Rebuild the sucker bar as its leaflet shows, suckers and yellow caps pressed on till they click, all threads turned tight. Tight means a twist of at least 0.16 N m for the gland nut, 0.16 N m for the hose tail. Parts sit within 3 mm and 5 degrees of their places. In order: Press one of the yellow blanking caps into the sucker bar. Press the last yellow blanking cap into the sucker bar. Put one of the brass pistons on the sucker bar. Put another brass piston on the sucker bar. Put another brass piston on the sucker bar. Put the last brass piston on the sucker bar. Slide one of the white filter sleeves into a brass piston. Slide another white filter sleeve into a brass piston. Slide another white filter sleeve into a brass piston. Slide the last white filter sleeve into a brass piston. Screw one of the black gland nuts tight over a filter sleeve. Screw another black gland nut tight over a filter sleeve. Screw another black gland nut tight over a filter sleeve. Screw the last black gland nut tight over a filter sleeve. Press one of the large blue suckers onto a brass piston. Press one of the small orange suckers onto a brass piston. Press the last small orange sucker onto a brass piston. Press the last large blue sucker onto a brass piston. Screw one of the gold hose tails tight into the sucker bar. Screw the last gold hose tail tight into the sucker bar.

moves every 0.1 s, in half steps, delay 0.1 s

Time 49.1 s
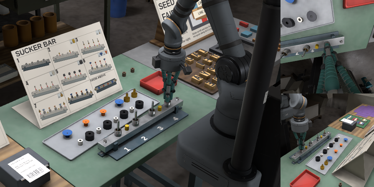C533 R538743628500600500516500599006e558619604

hold
hold
hold
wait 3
R500484500
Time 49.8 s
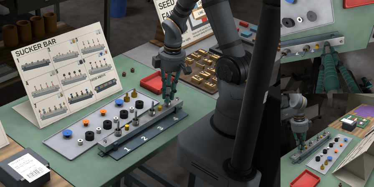C533 R538743628500600500516500599018e558619604

R498466500
R486444499
R469432500500500500512
R438448505
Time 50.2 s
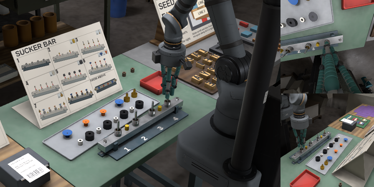C533 R537736628500600500516500599018e561616600

R411476506
R399504505
R401522506
R414546504
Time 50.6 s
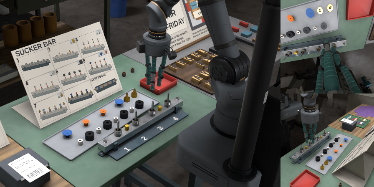C533 R520730629500600500516500599030e552617598

R430568503
R453584503
R473586503
R489570502
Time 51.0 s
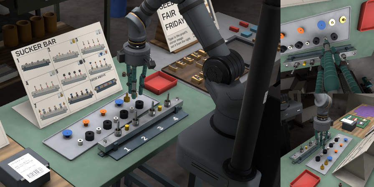C533 R505743630501600499516500599030e536627604

R498546500
R502522500
hold
hold
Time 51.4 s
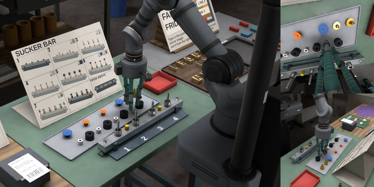C533 R504754630500600500516500599030e531633608

R500500500
hold
hold
R500508500
R500518500
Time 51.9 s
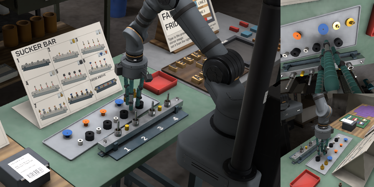C533 R504754630500600500516500599030e531633608

R500520502
R500516502
R500508500
hold
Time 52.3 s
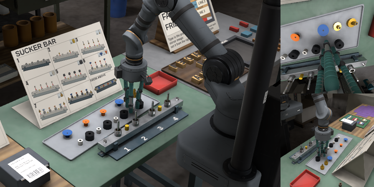C533 R504758631500600500516500599030e530635609

hold
R500500500500500500480
hold
hold
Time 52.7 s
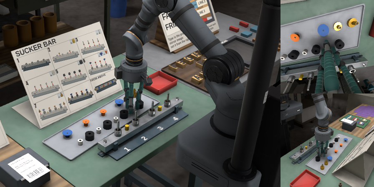C533 R504758630500600500516500599029e530636609

hold
hold
hold
R500500500500500500494
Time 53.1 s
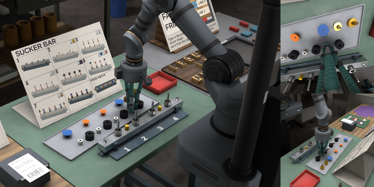C533 R504758630500600500516500599016e530636609

hold
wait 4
R500486500
R500466500
R503438496
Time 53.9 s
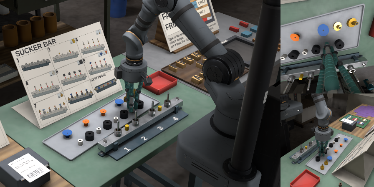C533 R504758630500600500516500599015e530635609

R507416495
R512406488
R518406481
R526418472
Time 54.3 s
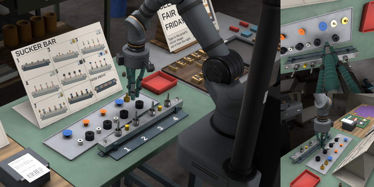C533 R505740629499600501516500599015e538624603

R535432464
R547456454
R557478448498500498500
R555498447
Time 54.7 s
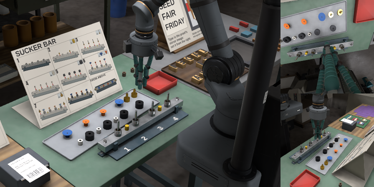C533 R512726622499600501516499599015e549615593

R548510452
R533516468
R517516485
R505514495
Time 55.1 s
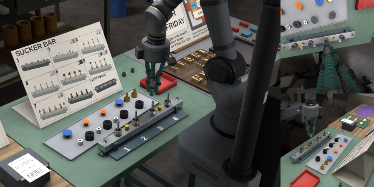C533 R522727612500600501516499599015e556611587

R500512498
R500508500
R500508500
hold
